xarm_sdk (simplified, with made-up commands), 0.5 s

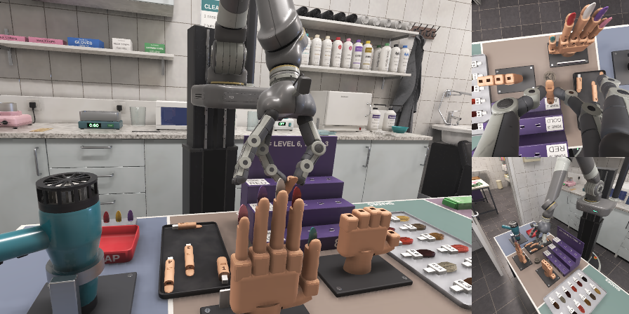R 619 -124 204, 35 -11 -93, -36 -93 -3, 12, tips 0 -19 176, 30 95 176, 0 16 178, -30 95 176. Camera 998 -436 342, -86 45 -22, 45 89 5
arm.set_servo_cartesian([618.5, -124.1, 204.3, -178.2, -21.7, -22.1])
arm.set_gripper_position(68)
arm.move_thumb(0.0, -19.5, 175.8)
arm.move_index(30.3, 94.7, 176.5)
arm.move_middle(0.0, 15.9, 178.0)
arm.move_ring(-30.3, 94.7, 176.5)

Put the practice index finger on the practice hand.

arm.set_servo_cartesian([648.9, -67.2, 222.0, -176.7, -33.2, -9.9])
arm.set_gripper_position(0)
arm.move_thumb(0.0, -15.0, 174.3)
arm.move_index(30.3, 96.2, 175.5)
arm.move_middle(0.0, 9.4, 175.5)
arm.move_ring(-30.3, 96.2, 175.5)
